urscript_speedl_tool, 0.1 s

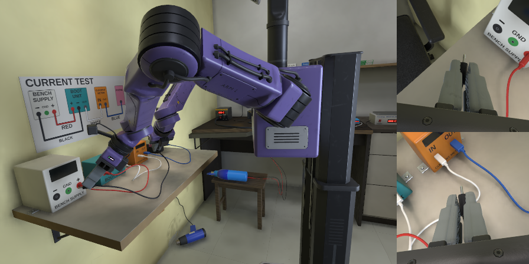R -192 252 890, -37 69 62, 86 -1 51, 10. L -327 257 587, -70 70 -15, -20 1 98, 10. Base. Camera 360, -1 22 98, 100 7 0

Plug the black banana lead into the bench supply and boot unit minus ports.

speedl(in_tool([-0.011, -0.216, 0.042, 0.65, 0.03, -0.58]), a=5) # right
rq_move(255) # right
speedl(in_tool([0.056, 0.011, 0.095, -0.66, 0.00, 0.60]), a=5) # left
rq_move(255) # left
set_base([0.000, 0.000, 0.00])
